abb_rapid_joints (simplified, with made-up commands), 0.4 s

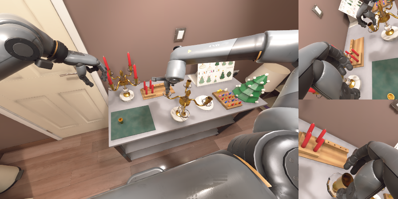R joints 102 85 -106 119 -118 65 -95, 523 -249 257, 0 -6 -100, 93 -38 2, 41, tips 16 18 124, 26 75 124, 6 76 125, -13 40 67. L joints 64 75 -40 125 100 -67 4, 509 102 410, 2 -1 -100, -48 88 -1, 39, tips 17 -19 124, 26 -75 125, 6 -75 125, -13 -40 67. Torso joints 714. Base. Head -16 50. Camera 125 -21 684, 62 -18 -77, -27 -96 0
T_ROB_R: MoveAbsJ [101.8,85.0,-105.9,118.9,-118.0,64.9,-94.7], v10, fine, tool0;
T_ROB_R: g_MoveTo 40.7;
T_ROB_R: Set_thumb [16.5,18.2,123.7];
T_ROB_R: Set_index [26.1,75.3,124.4];
T_ROB_R: Set_middle [5.6,75.5,124.8];
T_ROB_R: Set_ring [-13.1,40.3,66.6];
T_ROB_L: MoveAbsJ [63.7,75.5,-39.6,124.9,99.7,-67.1,3.8], v10, fine, tool0;
T_ROB_L: g_MoveTo 39.4;
T_ROB_L: Set_thumb [17.3,-18.8,123.7];
T_ROB_L: Set_index [26.1,-74.6,124.8];
T_ROB_L: Set_middle [5.6,-74.7,124.9];
T_ROB_L: Set_ring [-13.1,-40.3,66.6];
Set_torso [713.9];
Set_base [0.0,0.0,0.0];
Set_head [-15.8,50.0];

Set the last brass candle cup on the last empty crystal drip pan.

T_ROB_R: MoveAbsJ [103.0,82.2,-103.5,118.9,-115.7,66.1,-95.6], v100, fine, tool0;
T_ROB_R: g_MoveTo 40.8;
T_ROB_R: Set_thumb [16.6,18.5,123.2];
T_ROB_R: Set_index [25.8,75.4,124.3];
T_ROB_R: Set_middle [5.6,76.2,124.3];
T_ROB_R: Set_ring [-13.2,40.3,66.7];
T_ROB_L: MoveAbsJ [63.7,75.4,-39.6,124.7,99.7,-67.1,3.6], v10, fine, tool0;
T_ROB_L: g_MoveTo 39.5;
T_ROB_L: Set_thumb [17.3,-18.9,123.7];
T_ROB_L: Set_index [26.2,-74.7,124.7];
T_ROB_L: Set_middle [5.6,-74.8,124.9];
T_ROB_L: Set_ring [-13.2,-40.5,66.6];
Set_head [-15.9,50.0];
